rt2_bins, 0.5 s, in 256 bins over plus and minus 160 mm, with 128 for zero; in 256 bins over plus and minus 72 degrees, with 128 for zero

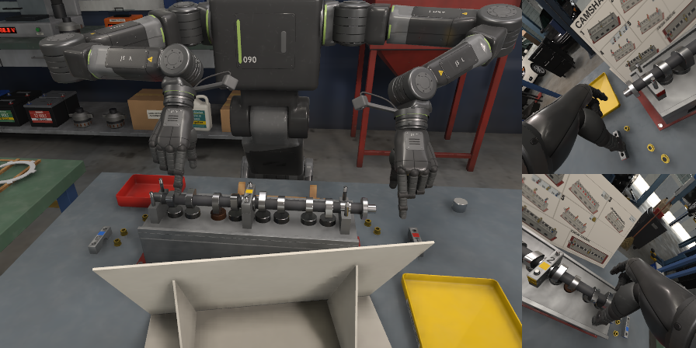R 444 -121 197, 0 -1 -100, 100 1 0, 64, tips 15 -7 124, 15 101 125, 6 43 74, -10 40 66, -21 39 60. L 409 311 148, 0 0 -100, -100 -1 0, 64, tips 15 7 124, 15 -100 125, 6 -44 74, -10 -40 66, -22 -39 59. Base. Camera 1079 128 582, -86 -13 -50, -13 99 -2

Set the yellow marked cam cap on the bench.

0 127 215 120 128 128 128 85 128 128 128 128 128 128 128 128 128 128 128 128 128 128 128 141 98 169 128 128 128 85 128 128 128 128 128 128 128 128 128 128 128 128 128 128 128 128 128 128
